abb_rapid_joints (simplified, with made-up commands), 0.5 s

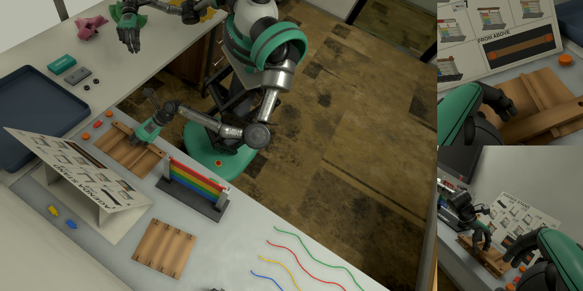R joints 23 35 -4 107 94 -76 -34, 466 -142 216, 0 54 -84, 46 75 48, 36, tips 15 22 125, 23 72 126, 6 72 125, -10 40 66, -21 39 59. L joints 40 45 -57 104 16 -65 100, 554 162 37, 23 -35 -91, -83 -56 0, 38, tips 15 -20 124, 24 -73 126, 7 -73 125, -10 -41 66, -22 -39 60. Torso joints 284. Base. Camera 620 790 990, -33 -43 -84, -91 39 16
T_ROB_R: MoveAbsJ [23.2,34.7,-3.9,106.7,93.6,-76.2,-34.0], v10, fine, tool0;
T_ROB_R: g_MoveTo 35.6;
T_ROB_R: Set_thumb [15.4,21.5,124.7];
T_ROB_R: Set_index [23.2,72.2,125.8];
T_ROB_R: Set_middle [6.1,72.0,125.3];
T_ROB_R: Set_ring [-9.5,40.1,65.9];
T_ROB_R: Set_little [-21.4,39.0,59.2];
T_ROB_L: MoveAbsJ [40.4,45.1,-56.8,103.9,15.9,-64.6,99.6], v10, fine, tool0;
T_ROB_L: g_MoveTo 38.0;
T_ROB_L: Set_thumb [14.7,-20.2,124.0];
T_ROB_L: Set_index [24.1,-73.4,125.8];
T_ROB_L: Set_middle [6.8,-73.0,125.4];
T_ROB_L: Set_ring [-10.3,-40.5,66.3];
T_ROB_L: Set_little [-21.7,-38.7,59.8];
Set_torso [284.4];
Set_base [0.0,0.0,0.0];

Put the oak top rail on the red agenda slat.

T_ROB_R: g_MoveTo 35.8;
T_ROB_R: Set_thumb [15.7,21.4,124.7];
T_ROB_R: Set_index [23.2,72.3,125.8];
T_ROB_R: Set_middle [6.1,72.1,125.3];
T_ROB_R: Set_ring [-9.5,40.2,65.7];
T_ROB_R: Set_little [-21.3,39.0,59.2];
T_ROB_L: MoveAbsJ [39.4,44.4,-57.2,102.4,14.5,-63.2,100.0], v30, fine, tool0;
T_ROB_L: g_MoveTo 34.6;
T_ROB_L: Set_thumb [14.7,-22.2,125.0];
T_ROB_L: Set_index [24.1,-69.4,125.8];
T_ROB_L: Set_middle [6.8,-70.0,125.4];
T_ROB_L: Set_ring [-10.3,-40.6,66.4];
T_ROB_L: Set_little [-21.5,-38.6,59.8];
Set_base [0.0,0.3,0.0];
